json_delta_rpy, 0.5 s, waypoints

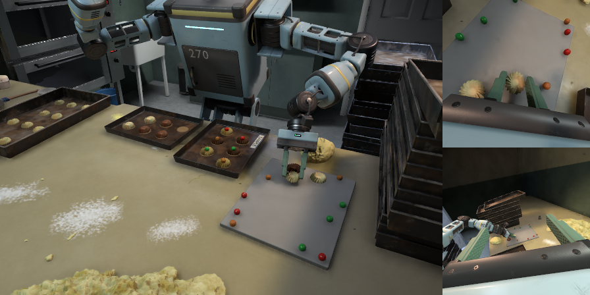R 470 -76 513, 27 96 -7, 96 -27 6, 110. L 525 489 39, 68 13 -72, 18 -98 -1, 37. Base. Camera 1246 623 546, -77 -38 -51, -44 90 -1

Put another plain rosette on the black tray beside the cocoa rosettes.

{"right": {"position": {"x": -0.2, "y": -0.1, "z": 0.0}}, "left": {"position": {"x": -17.1, "y": -77.6, "z": 41.0}, "rotation": {"roll": 0.0, "pitch": -0.1, "yaw": -11.4}, "grip": 0.31}}
